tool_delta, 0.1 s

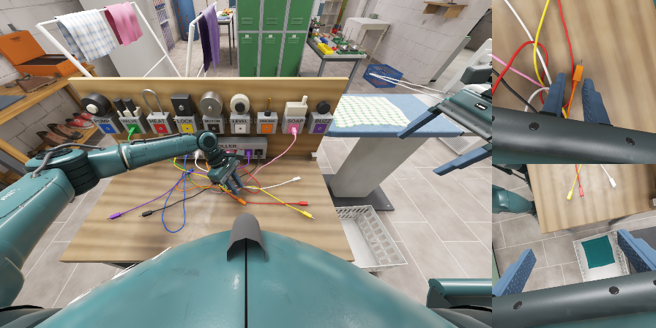R 403 262 272, -43 90 -3, -1 2 100, 110. L -31 502 325, 44 87 -24, -48 -1 -88, 23. Base. Head 0 49. Camera 577, 0 75 66, 100 0 0

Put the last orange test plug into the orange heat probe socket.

R500500500 L497506510494500511500 B500500500
